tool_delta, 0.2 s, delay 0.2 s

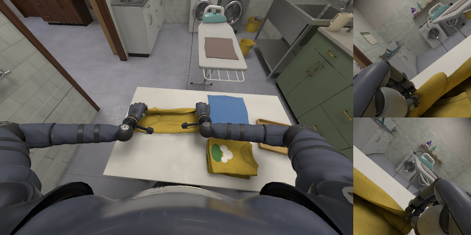R 131 593 435, 5 85 53, -1 -53 85, 0, tips 15 46 121, 20 58 126, 4 55 124, -12 51 122, -28 53 110. L -181 557 400, 5 85 53, -12 53 -84, 0, tips 17 -45 121, 18 -60 126, 4 -54 124, -13 -51 122, -28 -53 110. Base. Head 0 57. Camera 632, 0 84 54, 100 0 0

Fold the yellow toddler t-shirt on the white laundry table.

R500496502493500500500t503520490i500484494m500494497r500500500l500500500 L501517512507499501500t502481490i501519493m501504497r500500500l500500500 B500500500 E499500
